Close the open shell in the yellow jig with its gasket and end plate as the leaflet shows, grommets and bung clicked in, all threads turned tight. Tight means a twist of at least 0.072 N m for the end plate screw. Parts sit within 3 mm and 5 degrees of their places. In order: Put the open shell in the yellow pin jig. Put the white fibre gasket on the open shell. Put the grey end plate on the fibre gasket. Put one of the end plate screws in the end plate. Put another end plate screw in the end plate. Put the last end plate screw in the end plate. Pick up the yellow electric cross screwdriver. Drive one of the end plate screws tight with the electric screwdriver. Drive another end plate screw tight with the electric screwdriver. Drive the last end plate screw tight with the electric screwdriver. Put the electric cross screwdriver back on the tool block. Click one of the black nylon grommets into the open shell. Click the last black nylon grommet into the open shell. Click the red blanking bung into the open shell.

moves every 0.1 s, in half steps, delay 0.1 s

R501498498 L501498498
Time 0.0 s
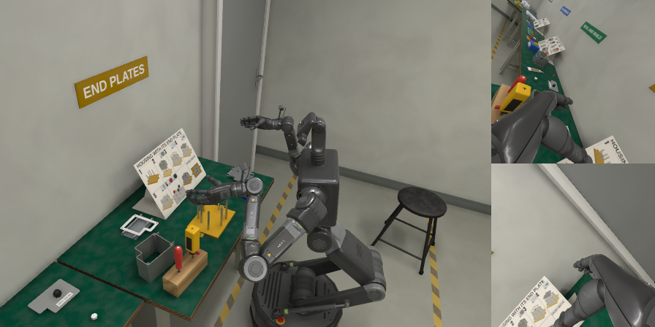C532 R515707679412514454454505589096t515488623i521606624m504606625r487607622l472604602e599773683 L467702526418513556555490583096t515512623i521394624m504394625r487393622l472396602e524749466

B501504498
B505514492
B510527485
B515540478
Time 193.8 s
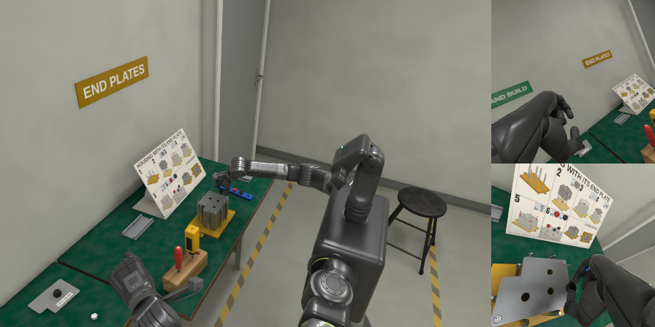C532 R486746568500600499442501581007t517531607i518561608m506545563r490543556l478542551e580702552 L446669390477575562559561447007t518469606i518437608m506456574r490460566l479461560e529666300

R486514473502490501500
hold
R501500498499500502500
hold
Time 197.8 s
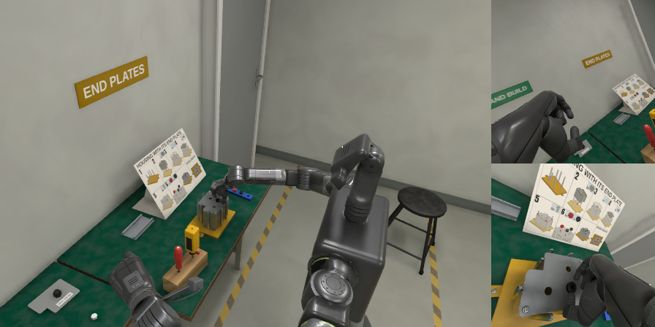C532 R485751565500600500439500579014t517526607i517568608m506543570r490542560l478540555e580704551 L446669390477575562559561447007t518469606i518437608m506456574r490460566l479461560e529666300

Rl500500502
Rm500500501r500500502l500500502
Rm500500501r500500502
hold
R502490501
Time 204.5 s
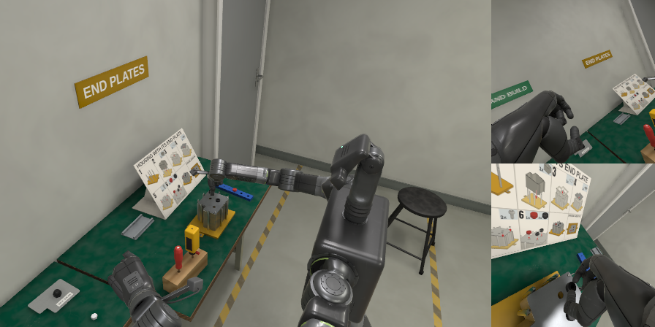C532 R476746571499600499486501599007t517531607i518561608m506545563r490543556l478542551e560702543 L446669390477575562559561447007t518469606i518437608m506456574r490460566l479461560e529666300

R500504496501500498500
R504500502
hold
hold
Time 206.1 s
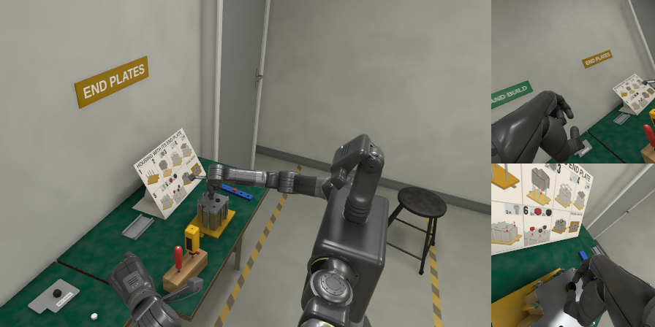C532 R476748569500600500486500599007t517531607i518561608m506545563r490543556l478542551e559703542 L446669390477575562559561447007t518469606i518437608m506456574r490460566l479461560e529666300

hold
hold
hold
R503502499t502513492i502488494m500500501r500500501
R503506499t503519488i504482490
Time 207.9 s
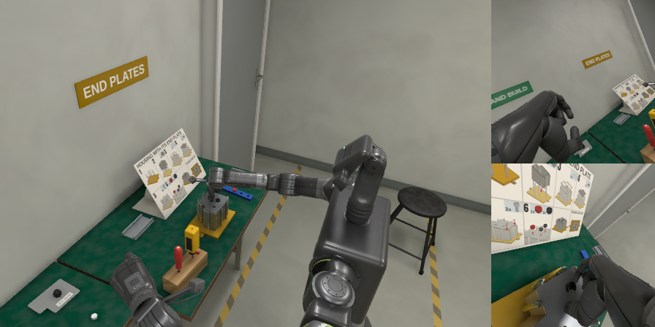C532 R476751569499600501486499599007t517531606i519561608m506545563r490543556l478542551e560705541 L446669390477575562559561447007t518469606i518437608m506456574r490460566l479461560e529666300

R500500500t502516492i502484492
Rt501506498i501494498
R500500500t500500499i499501500
Rt500498499
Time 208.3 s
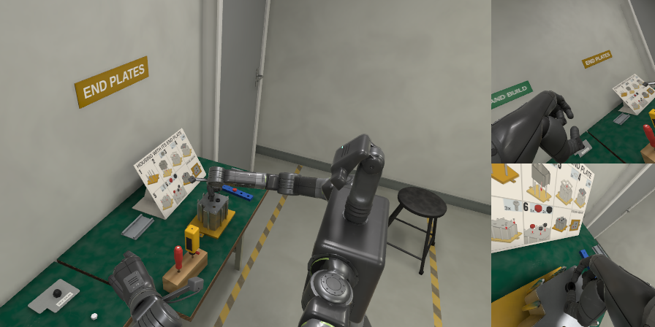C532 R476751569500600501486499599007t517531607i520560608m506545563r490543556l478542551e559705541 L446669390477575562559561447007t518469606i518437608m506456574r490460566l479461560e529666300

Ri499503500
Rt500497500i500503500
Rt500496501i500505500m500499502r500499501l500499501
Rt500497500i499504499m500499506r500499502l500500503
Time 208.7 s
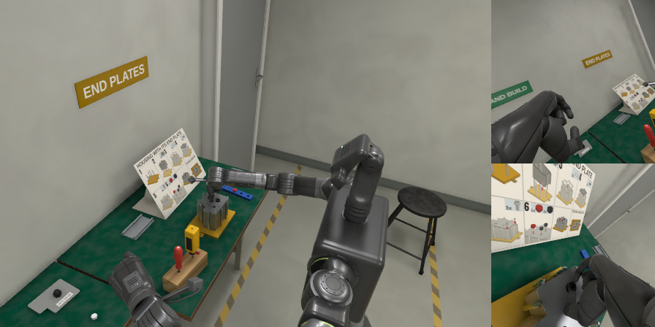C532 R476751569500600500486500599010t517529606i519563608m506545563r490543556l478542551e559705541 L446669390477575562559561447007t518469606i518437608m506456574r490460566l479461560e529666300

Rr500498506l500499504
Ri499501500m500500506r500499504l501498506
Rm500500506r500499507l501498503
Rr500499505l501500502
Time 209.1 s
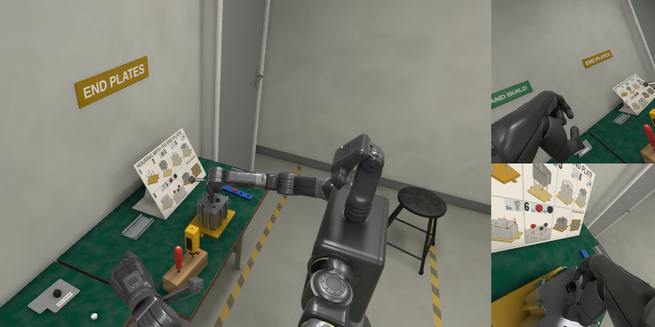C532 R476751569500600500486500599015t517526606i518567607m506544570r490541561l478540557e559705541 L446669390477575562559561447007t518469606i518437608m506456574r490460566l479461560e529666300

Rm500500503r500499503l500500502
Rr500500501
hold
Rl501499501
R502492501
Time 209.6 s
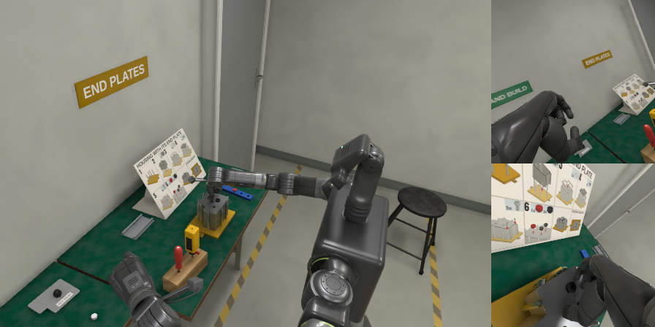C532 R476751569500600500486500599015t517526606i518567608m506544574r490540566l478540559e559705541 L446669390477575562559561447007t518469606i518437608m506456574r490460566l479461560e529666300

R502482501e501488507
R502474501
R504472502
R504478500
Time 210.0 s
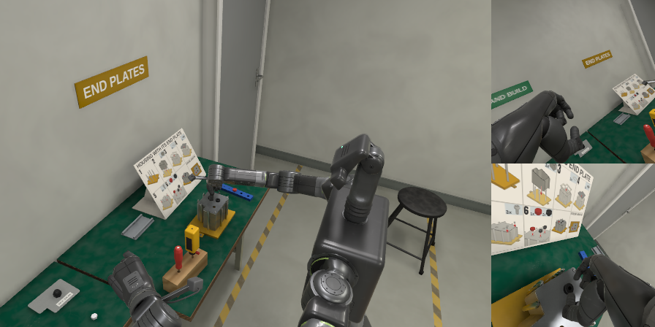C532 R476747569500600500486500599015t517526606i518567608m506544574r490540566l479539560e559702542 L446669390477575562559561447007t518469606i518437608m506456574r490460566l479461560e529666300

hold
hold
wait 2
R502498501t501498504i499504506m499500504
Rt501488514i500516515m499505523
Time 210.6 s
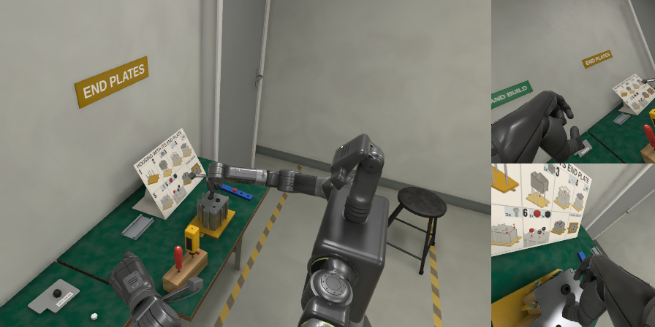C532 R476746569500600500486500599016t517525607i517568610m506544575r490540566l479539560e559702542 L446669390477575562559561447007t518469606i518437608m506456574r490460566l479461560e529666300

Rt500474517i503529516m499522541
Rt500469512i506530509m497554543
Rt498475503i506520501m500550526
Rt498487499m503535507
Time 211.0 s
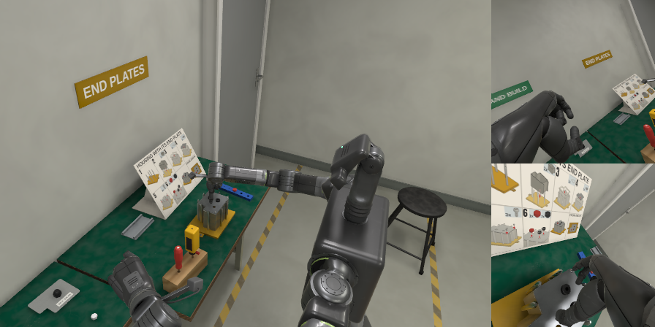C532 R476746569500600500486500599081t517496625i521602625m504581624r490540566l479539560e559702542 L446669390477575562559561447007t518469606i518437608m506456574r490460566l479461560e529666300

Rm502516500
hold
hold
R506492514498498499500t499507501i500497501m500497500
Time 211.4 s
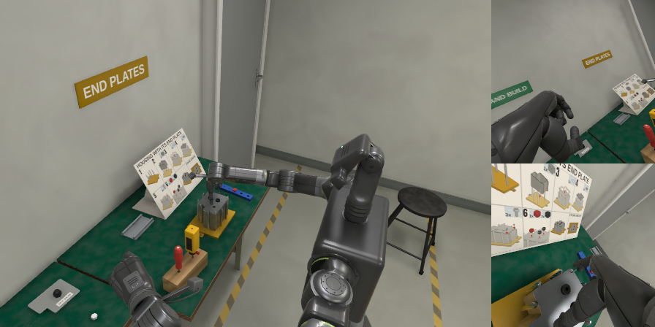C532 R476746569500600500486500599096t516488623i523606624m506605626r490540566l479539560e559702542 L446669390477575562559561447007t518469606i518437608m506456574r490460566l479461560e529666300

R512484530496494498500t499513501i500492501m500491500
R520476554493488497500t500515501i500489501m500489500
R528474571491484496500t500513500i500489500m500489500
R537480589491484496500t500512500i500490500m500488500
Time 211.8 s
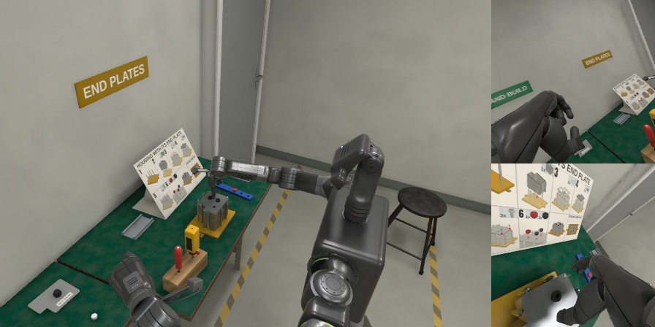C532 R479743576502600497480503598078t515502624i523595626m506595626r490540566l479539560e561700544 L446669390477575562559561447007t518469606i518437608m506456574r490460566l479461560e529666300

R542492592494484499500t500514500i500489500m500488500
R547512590496484500500t500515500i500489500m500488500
R549530586497486501500t500512500i500490500m500488500
R550546580501490503500t500508500i500489500m500488500
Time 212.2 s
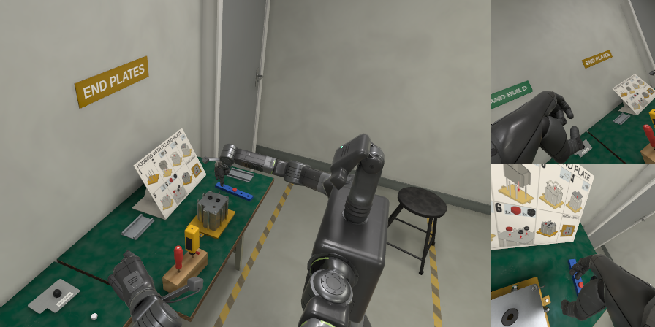C532 R487743594504600493469508595046t515519624i523581626m506580626r490540566l479539560e567696550 L446669390477575562559561447007t518469606i518437608m506456574r490460566l479461560e529666300

R547556572502492505500t500502500i500489500m500494500e532506511
R549564568505492504500t500501500i500494500m500495500
R546564565505494504500t500503499i500498499m500497499
R544562559505496503500t501514497i500494499m500492498r500500498l500501498
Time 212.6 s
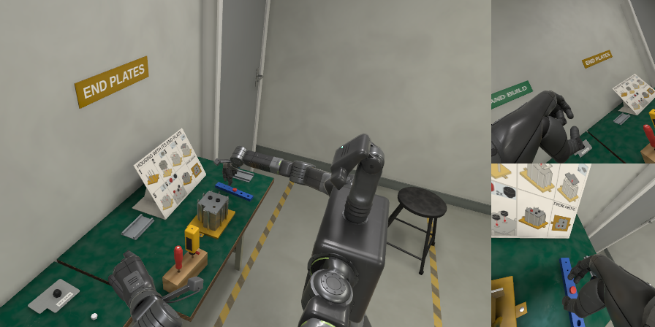C532 R497756610502600494463506593030t515525624i523570625m506570625r490540566l479539560e574698552 L446669390477575562559561447007t518469606i518437608m506456574r490460566l479461560e529666300

R541556553507496503500t500502499i500497499m500498499r500500501l500501500
R531542537t501508498i500494499m500495499r500500499l500500499
R520528523504498502500t499493502i500503501m500503501r500500501l500500501
R510512512
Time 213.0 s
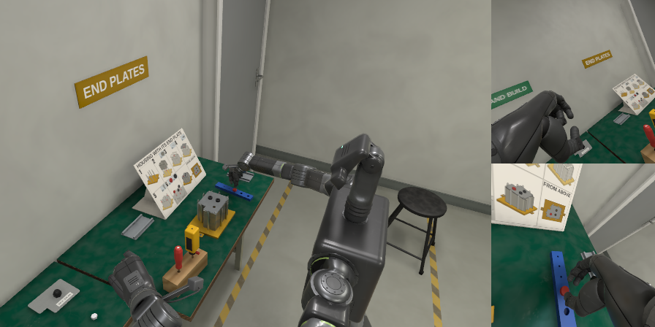C532 R503766619501600497461503592019t516532623i523565625m506565624r490540565l479539559e574700551 L446669391477575562559561447007t518469606i518437608m506456574r490460566l479461560e529666300

Rl500500501
hold
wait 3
R501500498
hold
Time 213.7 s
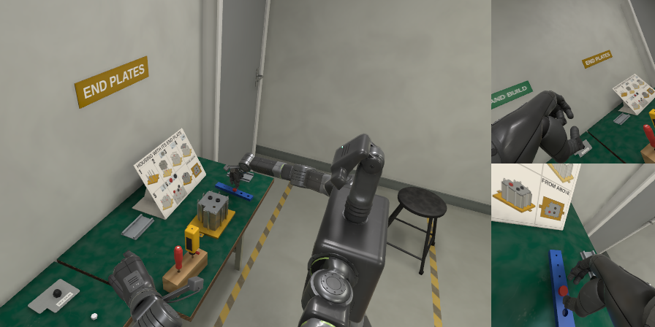C532 R504766619501600498461502592029t515525625i523569626m506569625r490540566l478539560e574701550 L446669390477575562559561447007t518469606i518437608m506456574r490460566l479461560e529666300

hold
hold
R500508500
R500520500502500501500
R501528498
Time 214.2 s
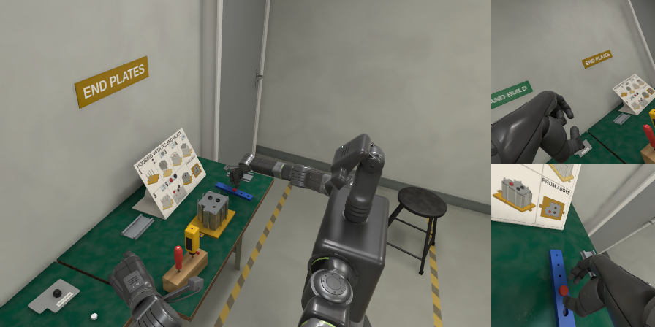C532 R504768619501600498461502592029t515525625i523569626m506569625r490540566l478539560e573701550 L446669390477575562559561447007t518469606i518437608m506456574r490460566l479461560e529666300

R503528499
R500520500
R500514500
hold
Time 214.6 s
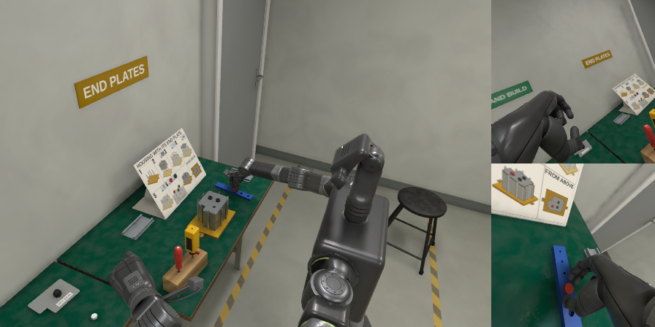C532 R504773619501600499461501592029t515525625i523569626m506569625r490540566l478539560e571703548 L446669390477575562559561447007t518469606i518437608m506456574r490460566l479461560e529666300

hold
Ri501500500
Rt500505500i501496500m500498500
Rt500507500i500491500m500492500
Ri500491500m500489500
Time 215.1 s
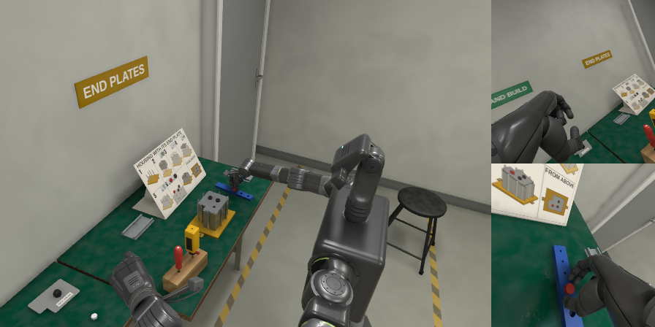C532 R504773619500600499461501592025t515528625i524567626m506567625r490540566l478539560e571703548 L446669390477575562559561447007t518469606i518437608m506456574r490460566l479461560e529666300

Rt500506500i500493500m500495500
Rt500502499i500498499m500500499
Rt501507498i499497499m500499499r500500499l500500499
Rt501511496i499495498m500496498r500500497l501500497
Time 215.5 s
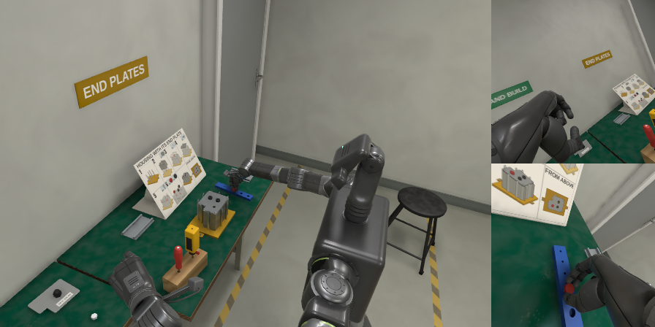C532 R504773619500600499461501592016t515531625i524561626m506562625r490540566l478539560e571703548 L446669390477575562559561447007t518469606i518437608m506456574r490460566l479461560e529666300

Rt502514496i499493498m500494498
Rt501512496r500500497l501501497
Ri498492498m500494498r500500497
Rr500500497l500500498
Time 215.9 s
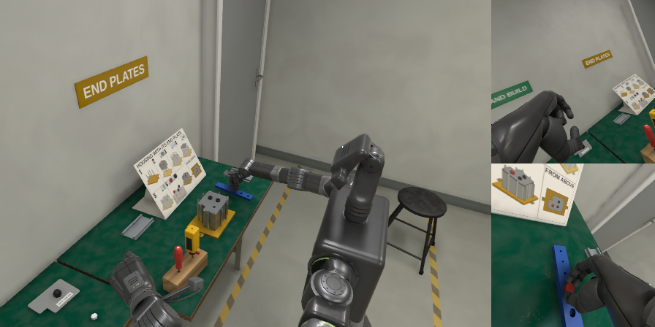C532 R504773619500600499461501592013t515533624i524561626m506561625r490540562l479540556e571703548 L446669390477575562559561447007t518469606i518437608m506456574r490460566l479461560e529666300

Rr500500497l500500498
hold
Rr500501497l500501498
hold
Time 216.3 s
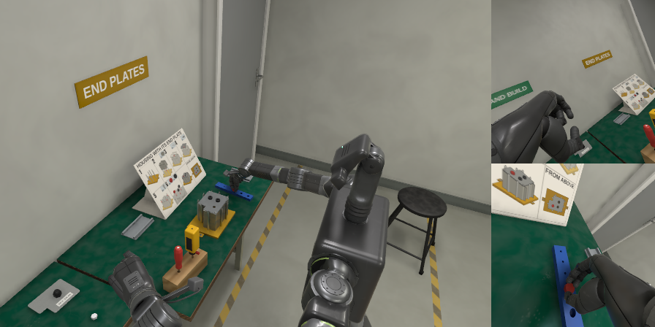C532 R504773619500600499461501592013t515533624i524561626m506561625r491540559l479540553e571703548 L446669390477575562559561447007t518469606i518437608m506456574r490460566l479461560e529666300

hold
R502490501r499501499l500501498
R503478499
R500464500
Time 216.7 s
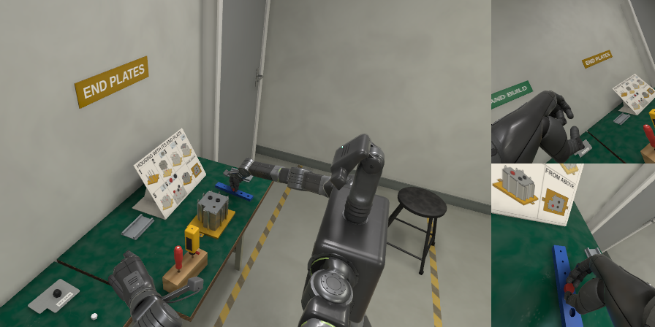C532 R504772619501600499461501592013t515533624i524561626m506561625r490541557l478542552e571703548 L446669390477575562559561447007t518469606i518437608m506456574r490460566l479461560e529666300

R502458496t500508498i499495498m500496498r500501499
R496442489
R494426479r500501499
R488414465t501509497e536474522
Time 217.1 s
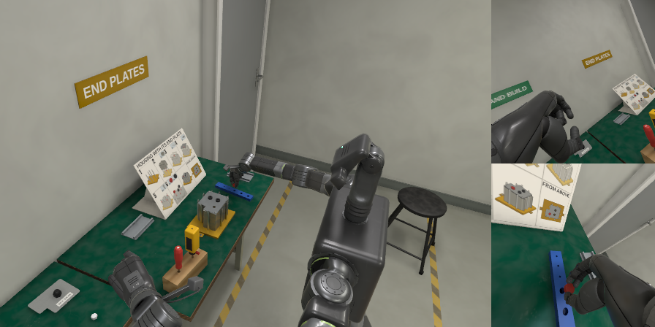C532 R503761617500600499461501592014t515532624i524561626m506561625r490542556l478542551e578700552 L446669391477575562559561447007t518469606i518437608m506456574r490460566l479461560e529666300

R484412450t501511497i499494498
R479420434t501512497i499493498m500495498
R475428423
R470440414
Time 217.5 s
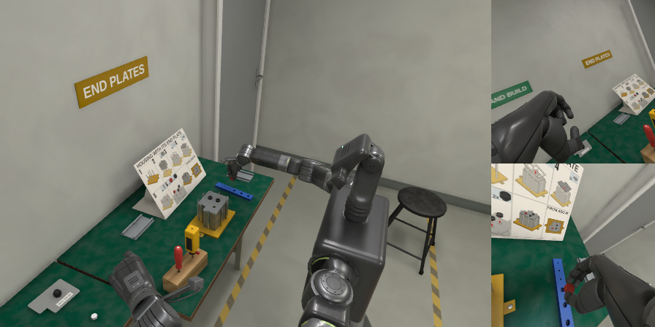C532 R499744605500600499461501592014t515533624i524561626m506561625r490543556l478542551e583696555 L446669390477575562559561447007t518469606i518437608m506456574r490460566l479461560e529666300

R468450411t501512496
R466462406
R466472401
R465484398e471506490
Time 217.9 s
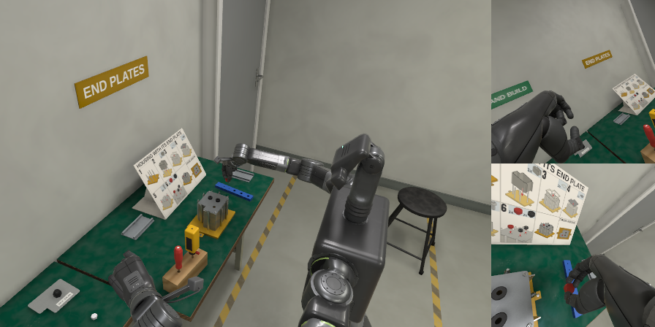C532 R493736586500600499461501592013t515533624i524561626m506561625r490543556l478542551e581697554 L446669390477575562559561447007t518469606i518437608m506456574r490460566l479461560e529666300

R465492398
R465502398
R466512401
R469528409
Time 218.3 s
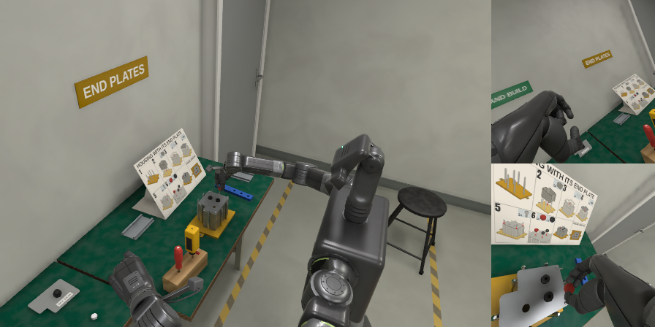C532 R486736568500600499461501592013t515533624i524561626m506561625r490543556l478542551e576699552 L446669390477575562559561447007t518469606i518437608m506456574r490460566l479461560e529666300

R474538425
R483538447
R492528471
R499516488
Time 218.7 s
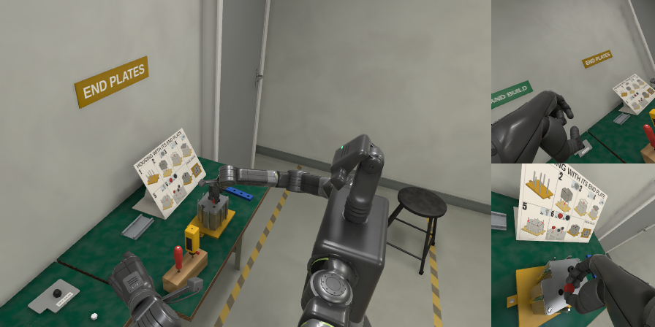C532 R481744554501600499461501592013t515533624i524561626m506561625r490543556l478542551e569705546 L446669390477575562559561447007t518469606i518437608m506456574r490460566l479461560e529666300

hold
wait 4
R501498503
hold
hold
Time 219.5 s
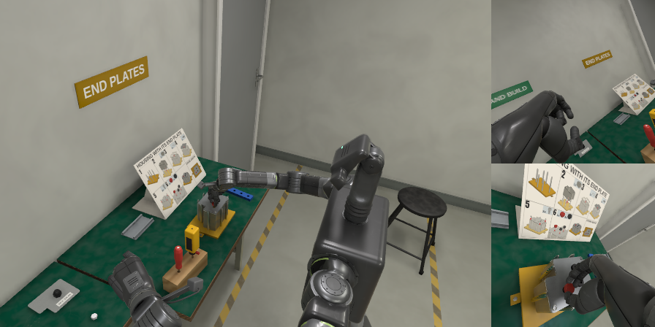C532 R481744553500600499461501592013t515533624i524561626m506561625r490543556l478542551e569705546 L446669390477575562559561447007t518469606i518437608m506456574r490460566l479461560e529666300

hold
R502502501
R502506501
R502508501
R502506501
hold
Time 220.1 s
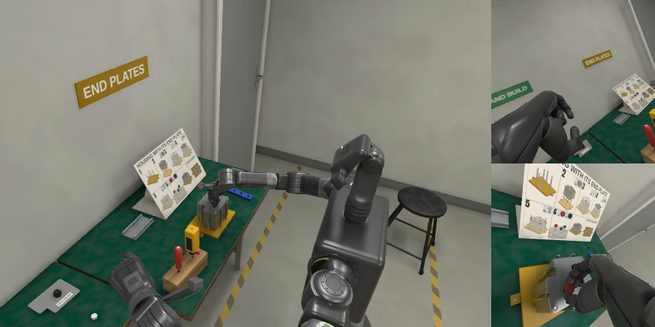C532 R481745553500600499461501592013t515533624i524561626m506561625r490543556l478542551e569706545 L446669390477575562559561447007t518469606i518437608m506456574r490460566l479461560e529666300

hold
hold
R503504504t502520493i498489496m499490496r500500501l500500501
R503508504t503530487i497483493m499485493
R504510502t503531486
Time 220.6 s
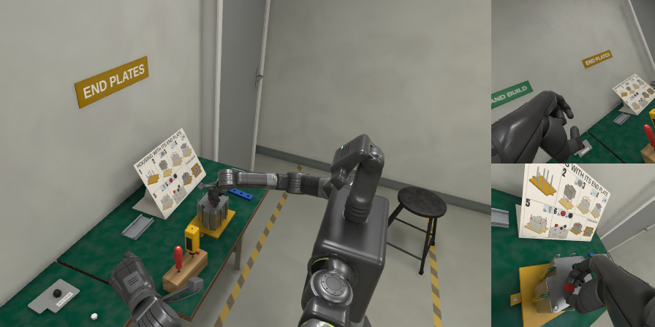C532 R481746553500600499461501592012t515533624i524560625m506560625r490543556l478542551e569706545 L446669390477575562559561447007t518469606i518437608m506456574r490460566l479461560e529666300

R502512501r500501499
R502518501l501500499
R504522502500500500500m500485493
R504526502e504502500
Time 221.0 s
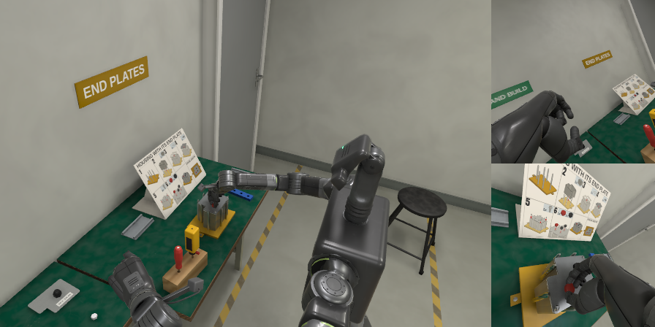C532 R481747553500600499461501592011t514534624i524560625m505560625r490543556l478542551e569707545 L446669390477575562559561447007t518469606i518437608m506456574r490460566l479461560e529666300

R502526501
R501526503
hold
Rt505532486
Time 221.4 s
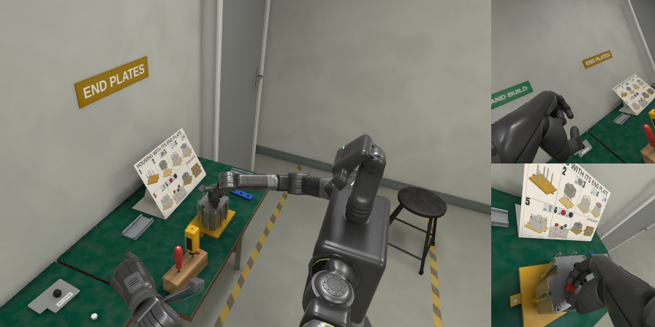C532 R481748554499600500461500592011t514533624i524559625m505560625r490543556l478542551e569706545 L446669390477575562559561447007t518469606i518437608m506456574r490460566l479461560e529666300

hold
R502522501
R502518501
R502512501
R502506501
R502500501
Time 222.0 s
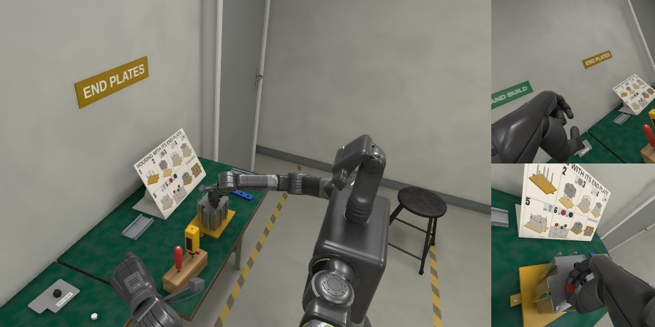C532 R481748553499600499461500592011t514534624i524560625m505560625r490543556l478542551e569706545 L446669390477575562559561447007t518469606i518437608m506456574r490460566l479461560e529666300

R502496501t502517494i498492497m500492496
Rt500499500i500499500m500499500
Ri500501500m500501500
Rt500499500i500501500m500501500
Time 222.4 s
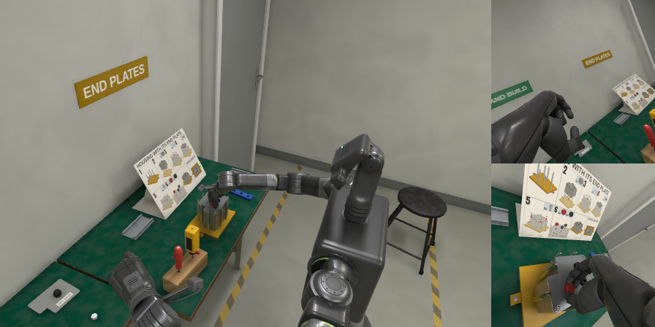C532 R481748554500600499461501592014t514532624i524561625m505561625r490543556l478542551e569706545 L446669390477575562559561447007t518469606i518437608m506456574r490460566l479461560e529666300

Rt500499500i500502500m500502500
R502498501t500498500i500502500m500503500
Rt500495500i500505500m500506500r500498504l500499503
Rt501496500m501504500r500499503
Rr500498507l501498506
Rr500500504l500499504
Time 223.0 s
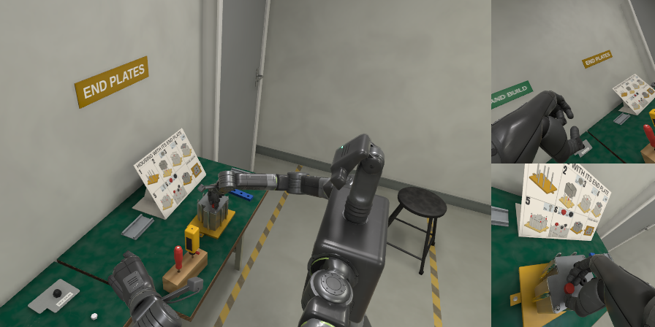C532 R481748554500600499461501592026t514527624i524567625m506567625r490542559l478541554e569706545 L446669390477575562559561447007t518469606i518437608m506456574r490460566l479461560e529666300

R502494501r500500504l500500503
R504484502r500500502l500500502
R504478502r500500502
R505476504
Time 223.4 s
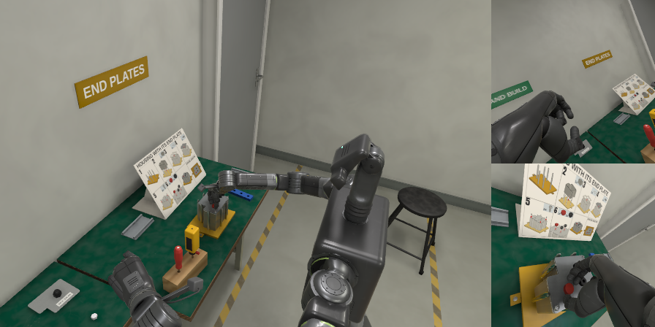C532 R481746554500600499461501592026t515526624i524567625m506567625r490541564l478540558e569705546 L446669390477575562559561447007t518469606i518437608m506456574r490460566l479461560e529666300

R503480504r500499501l500500501
hold
R502496501r500499501l500499501
hold
